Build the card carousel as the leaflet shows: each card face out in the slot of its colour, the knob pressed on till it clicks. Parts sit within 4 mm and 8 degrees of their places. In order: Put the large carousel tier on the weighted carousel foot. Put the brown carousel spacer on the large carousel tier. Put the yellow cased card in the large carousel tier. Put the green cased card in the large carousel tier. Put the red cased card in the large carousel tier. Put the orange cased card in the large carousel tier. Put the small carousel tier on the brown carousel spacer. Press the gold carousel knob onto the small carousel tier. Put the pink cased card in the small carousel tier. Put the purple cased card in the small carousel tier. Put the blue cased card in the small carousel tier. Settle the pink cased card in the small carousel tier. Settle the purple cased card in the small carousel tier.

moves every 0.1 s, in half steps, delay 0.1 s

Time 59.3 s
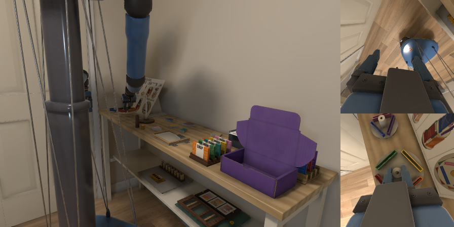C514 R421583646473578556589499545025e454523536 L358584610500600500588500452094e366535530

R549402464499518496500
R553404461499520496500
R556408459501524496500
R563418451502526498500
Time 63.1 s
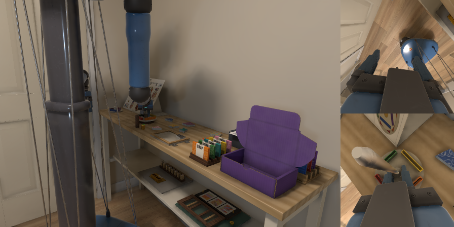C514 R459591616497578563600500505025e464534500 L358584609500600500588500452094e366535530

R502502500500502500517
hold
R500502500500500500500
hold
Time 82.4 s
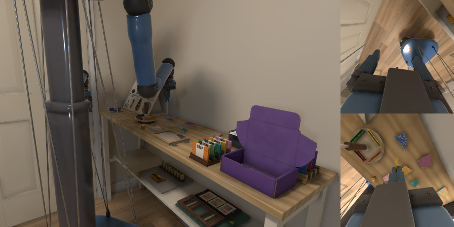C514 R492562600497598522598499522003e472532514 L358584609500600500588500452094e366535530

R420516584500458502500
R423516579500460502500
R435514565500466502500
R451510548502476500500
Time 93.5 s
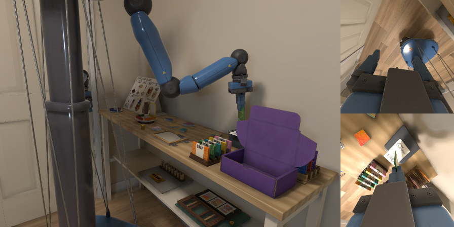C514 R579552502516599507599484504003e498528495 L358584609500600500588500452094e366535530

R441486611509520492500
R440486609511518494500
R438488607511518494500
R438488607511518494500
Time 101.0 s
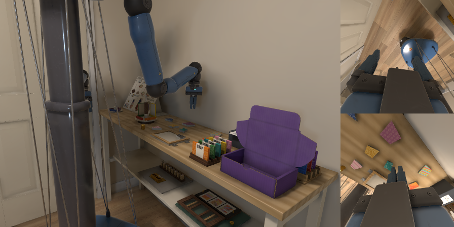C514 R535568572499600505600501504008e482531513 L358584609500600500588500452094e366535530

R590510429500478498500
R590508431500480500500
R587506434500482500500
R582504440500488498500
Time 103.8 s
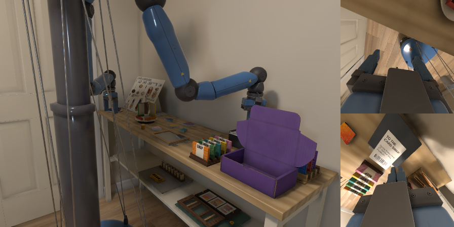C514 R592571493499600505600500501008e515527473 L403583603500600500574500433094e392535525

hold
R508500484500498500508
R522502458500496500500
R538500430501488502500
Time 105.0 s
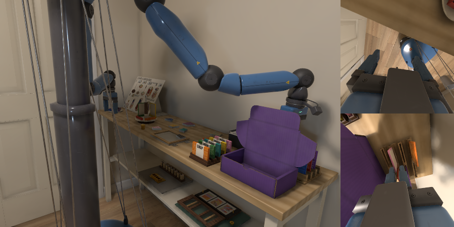C514 R614571449495600507587501549016e536514458 L403584604500600500574500433094e392535525

R527504441499486498500
R518504464499492498500
R508504484
hold
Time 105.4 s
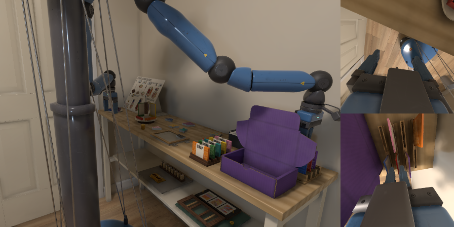C514 R619572438495600507582500557016e544505451 L403584604500600500574500433094e392535525

hold
hold
R502506499
R504514498
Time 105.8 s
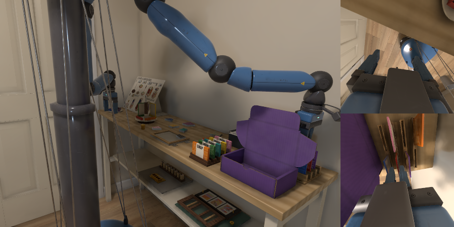C514 R619572438495600506582500557016e544505451 L403584604500600500574500433094e392535525

R504520498
R502524499
R500522500
R500518500
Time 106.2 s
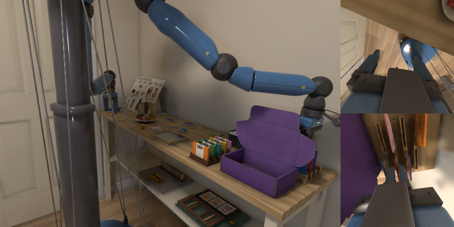C514 R620577437495600506582500557016e546503450 L403584604500600500574500433094e392535525

R500510500
hold
hold
R500500500499500498485
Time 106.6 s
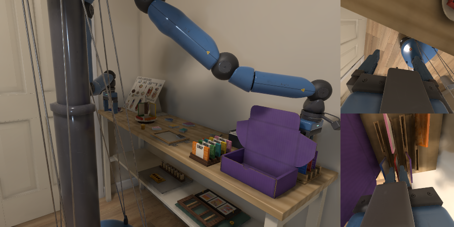C514 R620579437495600506582500557016e546503450 L403584604500600500574500433094e392535525

hold
hold
hold
hold
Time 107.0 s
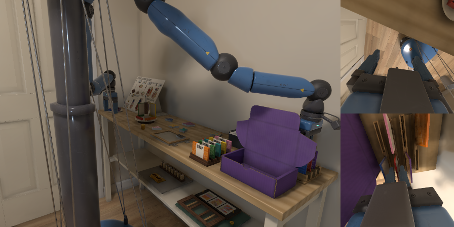C514 R620579437496600506582500557013e546503450 L403584604500600500574500433094e392535525

hold
R499496498
R499488498
R500474500
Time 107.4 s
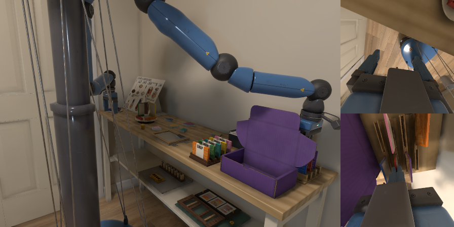C514 R620579437496600506582500557003e546503450 L403584604500600500574500433094e392535525

R500454500
R499434503
R503412512
R507398523501500497500
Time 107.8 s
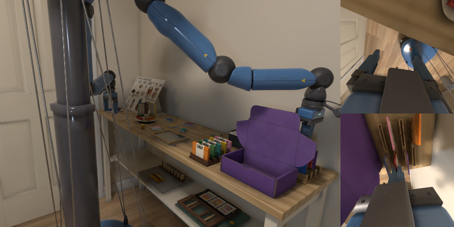C514 R620567438497600506582499557003e544505451 L403584604500600500574500433094e392535525

R505406543503498492500
R499424565504498490500
R487448588504500488500
R472468605505500485500
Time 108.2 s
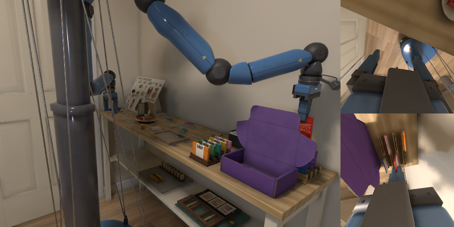C514 R621548449504600508582493557003e542508455 L403584604500600500574500433094e392535525

R458484611505500487500
R444494610504500490500
R438502604502498490500
R431508600503498492500
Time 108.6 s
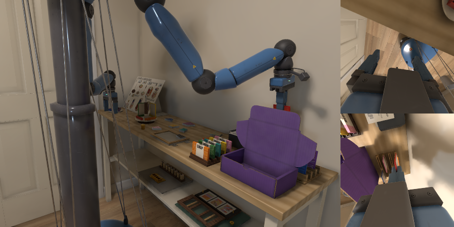C514 R610545473514599510580483557003e531518465 L403584604500600500574500433094e392535525

R428510597504500494500
R425512596502500495500
R422512593503500497500
R419512591
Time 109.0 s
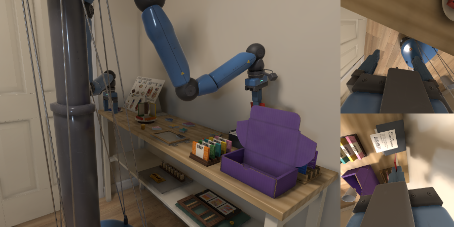C514 R594547495519598512579478557003e516526472 L403584604500600500574500433094e392535525

R418512589502500499500
R415512588
R415512586500498500500
R412514585
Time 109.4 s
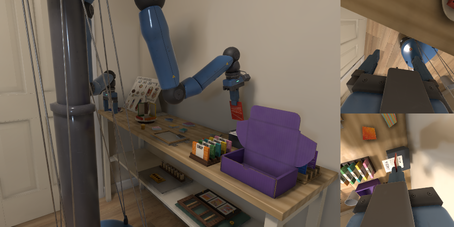C514 R575549515520597512579477557003e502531476 L403584604500600500574500433094e392535525

R411514583501500502500
R409512582502500504500
R408512580500500504500
R407514578
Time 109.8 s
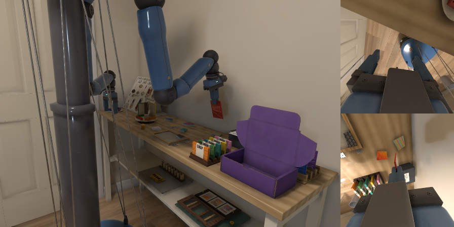C514 R555552533519597512579478557003e493533478 L403584604500600500574500433094e392535525

R407514578500498504500
R405514579500498506500
R404512577499500507500
R404512575499500507500
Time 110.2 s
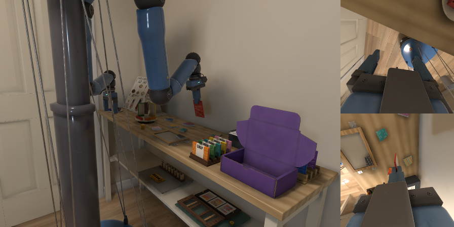C514 R534555550516598511579480558003e488533481 L403584604500600500574500433094e392535525

R404514575500500506500
R401514574499500507500
R401512574499498507500
R400512572499498509500
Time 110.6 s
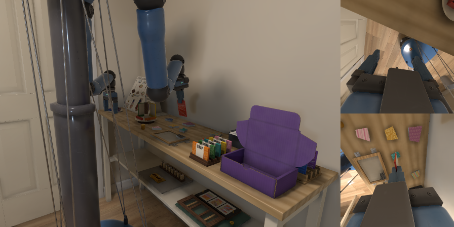C514 R512558566512599510580485558003e486531488 L403584604500600500574500433094e392535525

R400514572499500509500
R398514573499500509500
R398512571499500509500
R397512569499500509500
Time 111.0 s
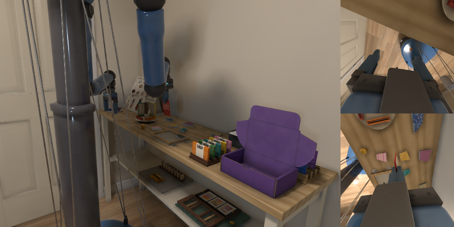C514 R490562582506599509581490558003e482528499 L403584604500600500574500433094e391535525

R397514569498500510500
R397514569498500510500
R398514567499500509500
R401514563499500507500
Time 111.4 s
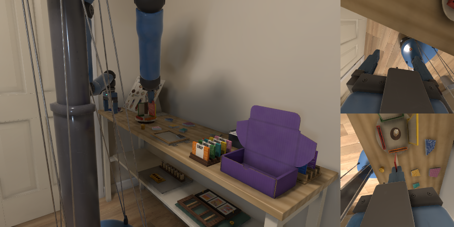C514 R466565597500600506581496558003e475521513 L403584604500600500574500433094e391535525

R416514553499500507500
R436512540500498506500
R464510524
R487506510501500502500
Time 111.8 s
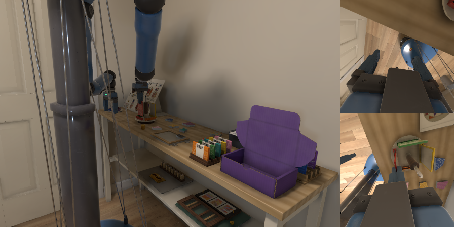C514 R449568607496600506581500559003e467512524 L402584604500600500574500433094e391535525

hold
hold
hold
hold
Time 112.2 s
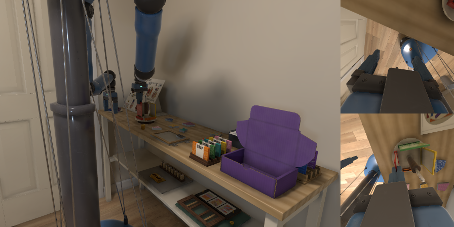C514 R449569607496600506581500559003e467511526 L403584604500600500574500433094e391535525

hold
hold
R500506500
R498514501
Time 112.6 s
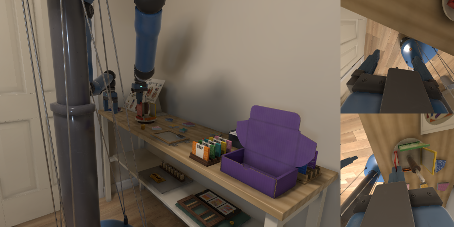C514 R449569608496600506581500559003e467511526 L403584604500600500574500433094e392535525

R497516499
R499516498
R500516500
R500514500
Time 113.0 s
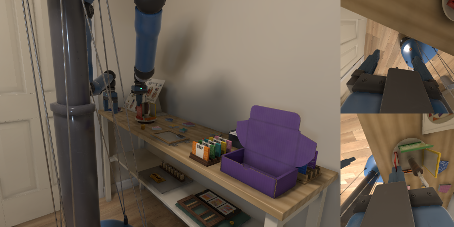C514 R448573607496600506581500559003e467510526 L403584604500600500574500433094e392535525

R500508500
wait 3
R500500500500500500510
R500500500500500500506
hold
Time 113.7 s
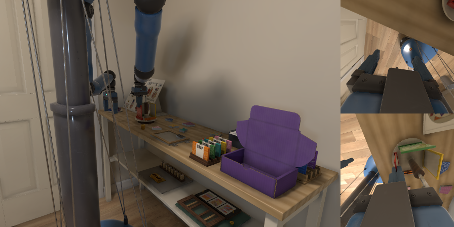C514 R448575608496600506581500559003e467510526 L403584604500600500574500433094e392535525

hold
R500496500
R500488500
R499476498
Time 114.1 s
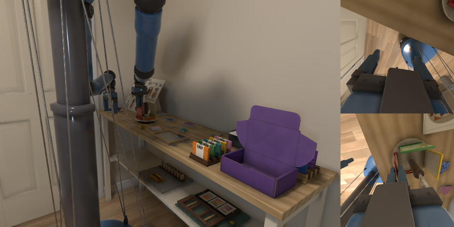C514 R448574608496600506581500559008e467510526 L403584604500600500574500433094e392535525

R499464498
R505464496500502500500
R515474489500506500500
R534484473500514500500
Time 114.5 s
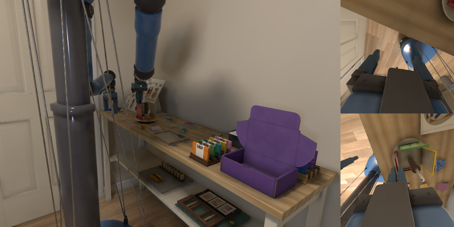C514 R449568607496600506581500558008e467511525 L403584604500600500574500433094e392535525

R560488451500526500500
R580488436500534500500
R592492429500540500500
R596496425500544500500
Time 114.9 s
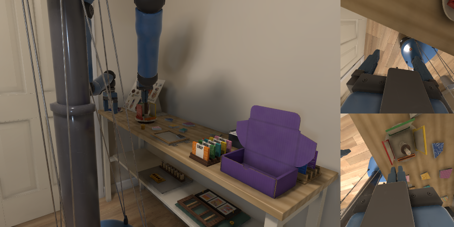C514 R461564598497600507590500543008e472519515 L402584604500600500574500433094e392535525

R596498425500546500500
R595500426498546501500
R595502427498546501500
R597502427498548501500
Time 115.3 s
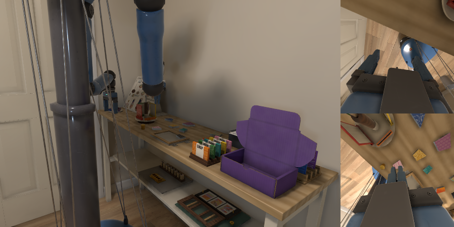C514 R482564581498600508599501510008e480528500 L403584604500600500574500433094e392535525

R596504425498550501500
R596506425498550501500
R599506426498550501500
R597506427498550501500
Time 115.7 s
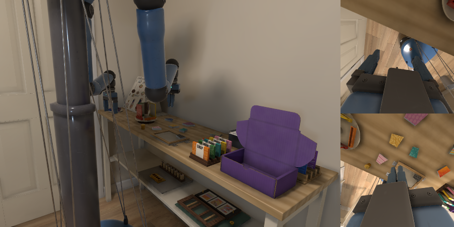C514 R503564565500600508596502473008e484532487 L403584604500600500574500433094e392535525

R597506427498552501500
R595506427498552501500
R596508425498552501500
R596508425498552501500
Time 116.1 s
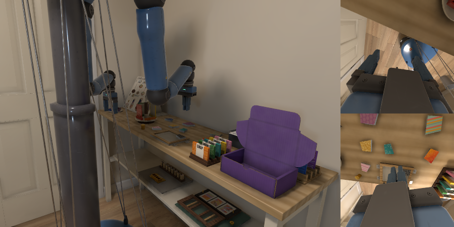C514 R524565548501600507579503438008e486533479 L403584604500600500574500433094e392535525

R596508425498552501500
R596508425496552502500
R596508425496554502500
R596510425498554501500
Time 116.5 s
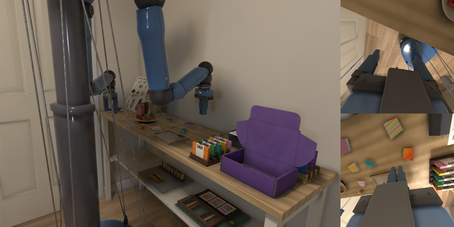C514 R545567532502600505549504413008e490533476 L403584604500600500574500433094e392535525

R596508425498552501500
R594508424499552503500
R596506423498552501500
R596506423496552502500
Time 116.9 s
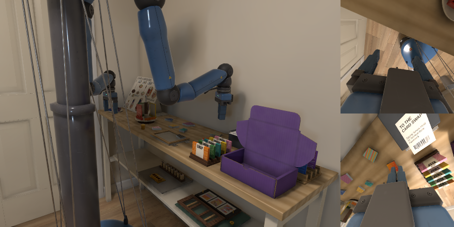C514 R566569515501600504510504401008e498532476 L403584604500600500574500433094e392535525

R595506421496552502500
R595506421498552501500
R592506420498552501500
R592506420497550499500
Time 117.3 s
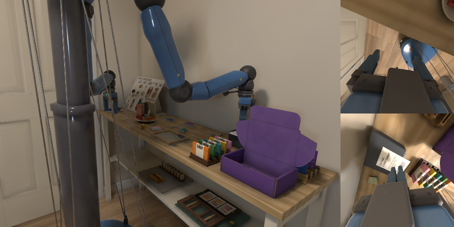C514 R586570498500600502471502404008e511528475 L403584604500600500574500433094e392535525

R591504418497548499500
R591502418498548501500
R590502419497548499500
R581502425497542499500
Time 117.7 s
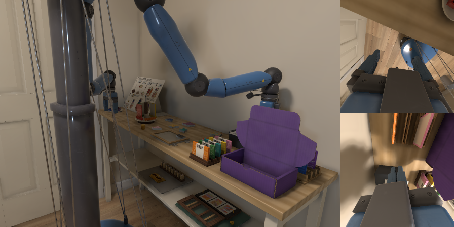C514 R606572480499600501437500422008e527520471 L403584604500600500574500433094e392535525

R567502437499534498500
R547500456499524498500
R525500477499512498500
R510500492499504498500
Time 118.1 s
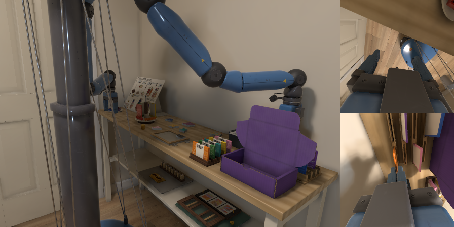C514 R621572466499600500419500441008e541510466 L403584604500600500574500433094e392535525

R503500497
hold
hold
hold
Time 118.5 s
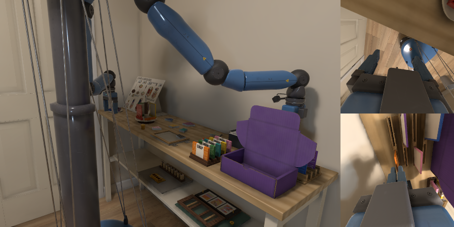C514 R622572465500600500418500443008e542509465 L403584604500600500574500433094e392535525

R500508500500500500508
R502514499
R502520499
R500524500
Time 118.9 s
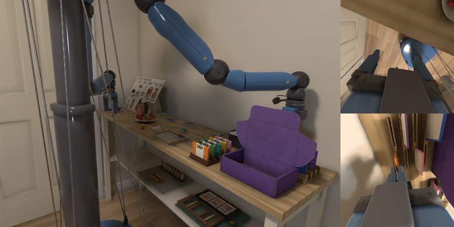C514 R622575465500600500418500443008e542509465 L403584604500600500574500433094e392535525

R500524500
R500518500
R500510500
hold
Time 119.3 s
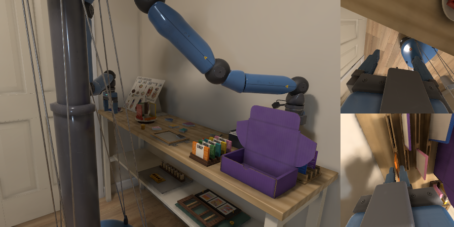C514 R622579465500600500418500443016e543508465 L403584604500600500574500433094e392535525

hold
R500498500500500500485
hold
hold
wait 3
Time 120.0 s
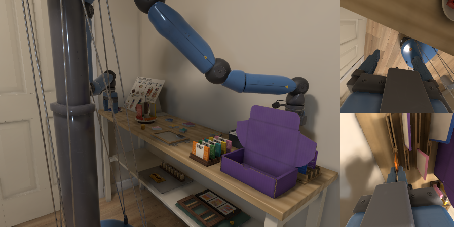C514 R622579465500600500418500443004e543508465 L403584604500600500574500433094e392535525

hold
R500488500
R498476501
R498464501
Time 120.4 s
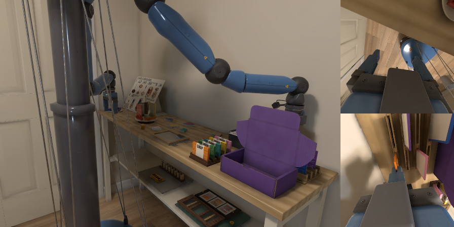C514 R622579465500600500418500443003e543508465 L403584604500600500574500433094e392535525

R497454503
R489448520502494499500
R474450541503486497500
R455454564502480495500
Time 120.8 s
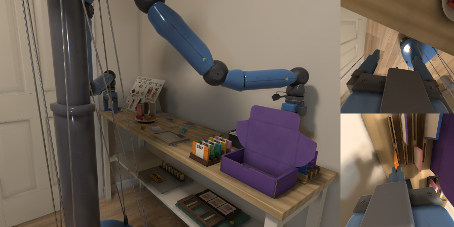C514 R621569467501600500419501441003e541510466 L403584604500600500574500433094e392535525

R441454581502474495500
R433460589501470493500
R428470591501468493500
R425480590502468495500
